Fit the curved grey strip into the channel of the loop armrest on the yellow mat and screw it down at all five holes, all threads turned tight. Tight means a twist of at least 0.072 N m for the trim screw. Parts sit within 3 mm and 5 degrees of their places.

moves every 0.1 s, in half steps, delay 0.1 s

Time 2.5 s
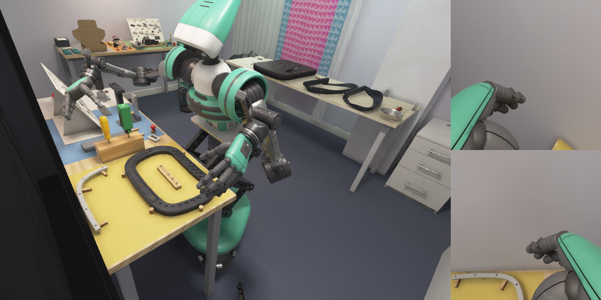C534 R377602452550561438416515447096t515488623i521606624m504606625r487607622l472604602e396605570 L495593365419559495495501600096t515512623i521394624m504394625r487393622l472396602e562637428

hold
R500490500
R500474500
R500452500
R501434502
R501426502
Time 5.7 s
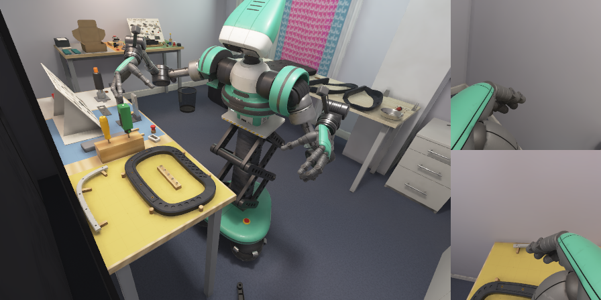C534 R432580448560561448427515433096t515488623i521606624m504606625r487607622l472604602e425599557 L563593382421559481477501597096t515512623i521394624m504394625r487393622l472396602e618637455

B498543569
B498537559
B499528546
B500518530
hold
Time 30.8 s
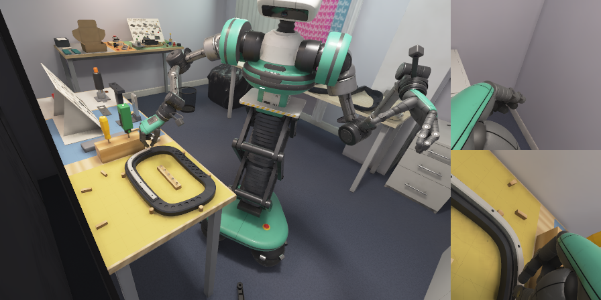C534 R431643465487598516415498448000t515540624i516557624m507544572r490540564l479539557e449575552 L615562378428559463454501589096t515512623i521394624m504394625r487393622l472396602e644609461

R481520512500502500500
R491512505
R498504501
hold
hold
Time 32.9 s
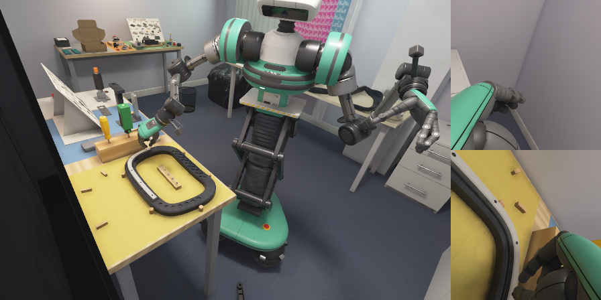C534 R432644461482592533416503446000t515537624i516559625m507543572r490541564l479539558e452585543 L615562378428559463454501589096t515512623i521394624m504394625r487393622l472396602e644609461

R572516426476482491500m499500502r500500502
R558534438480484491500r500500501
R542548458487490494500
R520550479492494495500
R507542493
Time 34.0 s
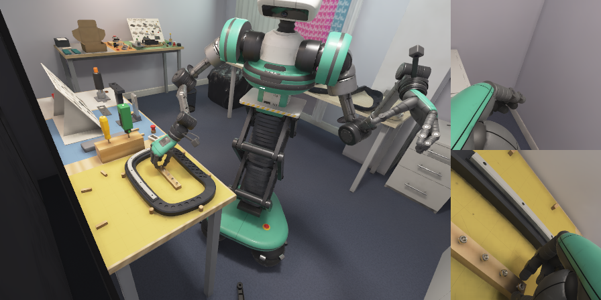C534 R447656445485598515423498436007t515531625i516562625m506543574r490540566l479539559e459595537 L615562378428559463454501589096t515512623i521394624m504394625r487393622l472396602e644609461

Rt500505500
Rt501505499i501496499m500500499r500500499
Rt501508498i501493498m501500497r500500497l500500497
Rt501507498
Rt501505498i501494498m500500497r500500497
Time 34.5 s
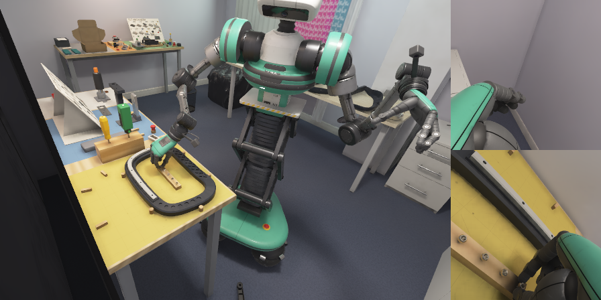C534 R447656445485598515423498436000t515537624i516558625m506544573r490540565l479539559e459595537 L615562378428559463454501589096t515512623i521394624m504394625r487393622l472396602e644609461

Ri501495498m500500497r500500497l501501498
Rt501504499i501496499m500500497l501501498
Rt501505499i501495499r500501498
Rt501506498i501494498m500500498l500500499
Rt501507498i501493498m500500498r500501498l500500499
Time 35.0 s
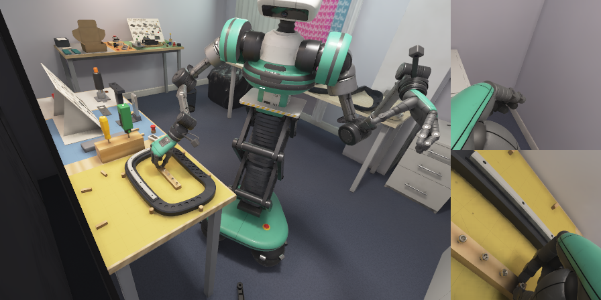C534 R447656445485598515423498436000t515537624i516558626m507544569r490540561l479540555e459595537 L615562378428559463454501589096t515512623i521394624m504394625r487393622l472396602e644609461

Rt501505498i501495498
Rt501505499
hold
R500494500t500504499i500496499r500500501
R501484502t501504499m500500501l500500501
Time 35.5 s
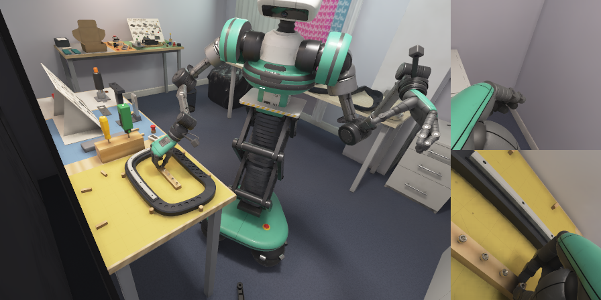C534 R447656445485598515423498436000t515537624i516558625m507544567r490541559l479540554e459595537 L615562378428559463454501589096t515512623i521394624m504394625r487393622l472396602e644609461

R500470500t500503499
R500454500m500500502r500500501
R490446511500502500500
R473446533500508500500i500497499l501500501
R453460557500514500500t501502499m500500501r500500501e469448545
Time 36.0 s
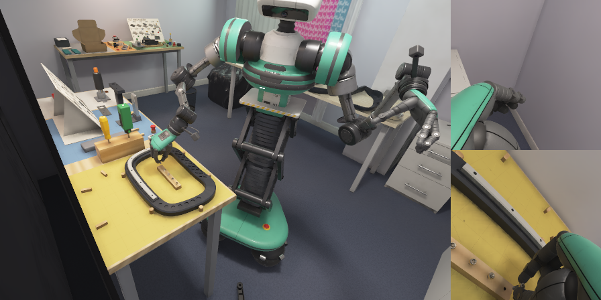C534 R447648446485598515423498436000t515537624i516557625m507544569r490541561l478540555e457592538 L615562378428559463454501589096t515512623i521394624m504394625r487393622l472396602e644609461

R438478575500516500500
R433494581502518499500
R434502580502516499500t500503499
R444510562500512500500
R460520541500508500500
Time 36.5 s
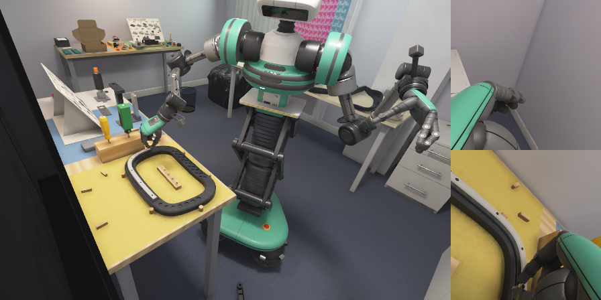C534 R432643463487598517415498447000t515537624i516557625m507544569r490541562l479540556e450577551 L615562378428559463454501589096t515512623i521394624m504394625r487393622l472396602e644609461

R475522520
R486516508
hold
hold
R500500500
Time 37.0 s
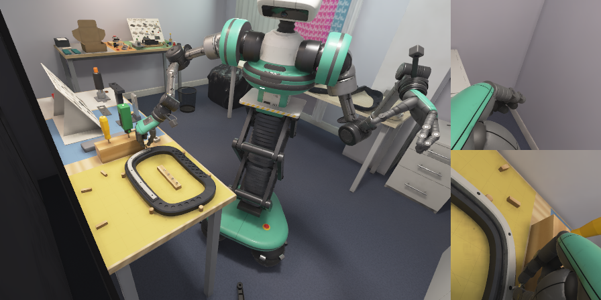C534 R426647469488598518413498450000t515537624i516557625m507544569r490541562l479540556e449573554 L615562378428559463454501589096t515512623i521394624m504394625r487393622l472396602e644609461

hold
hold
R502500499498500504500
R503502498494500506500
R504502500494500506500
R503502501496500505500
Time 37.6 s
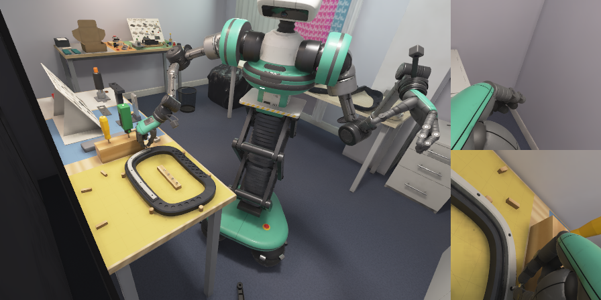C534 R426647468485598516413495450000t515537624i516557625m507544569r490541562l479540556e449573555 L615562378428559463454501589096t515512623i521394624m504394625r487393622l472396602e644609461

R500504500
R498506501
hold
R498502501
R498502501
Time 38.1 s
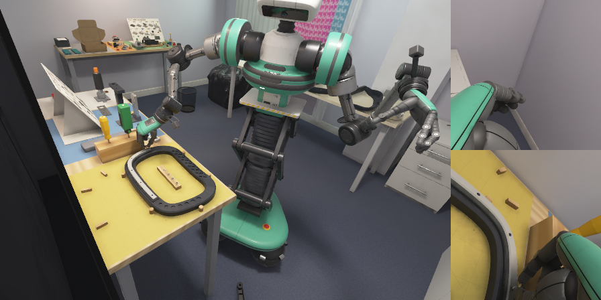C534 R426648469484598515414493450000t515537624i516557625m507544569r490541562l479540556e450573555 L615562378428559463454501589096t515512623i521394624m504394625r487393622l472396602e644609461

R498504501
R498504501
R500504500
hold
hold
